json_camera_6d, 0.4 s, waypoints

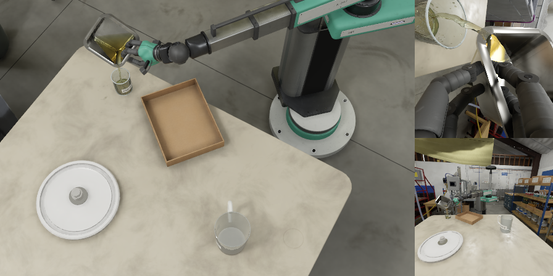R -293 -314 1998, -80 -9 60, -49 -48 -73, 0, tips 19 -4 145, 18 9 147, -18 9 146, -18 -6 145. Camera 2738, -1 -43 -90
{"arm": {"position": [-0.293, -0.314, 1.998], "rotation": [-0.357, 0.870, -0.339, -0.490, -0.483, -0.725], "gripper": 0.000, "thumb": [0.019, -0.004, 0.145], "index": [0.018, 0.009, 0.147], "middle": [-0.018, 0.009, 0.146], "ring": [-0.018, -0.006, 0.145]}}

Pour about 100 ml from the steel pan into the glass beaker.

{"arm": {"position": [-0.292, -0.316, 1.994], "rotation": [-0.357, 0.876, -0.323, -0.483, -0.470, -0.739], "gripper": 0.000, "thumb": [0.019, 0.014, 0.135], "index": [0.018, -0.020, 0.129], "middle": [-0.018, -0.018, 0.131], "ring": [-0.018, 0.019, 0.131]}}
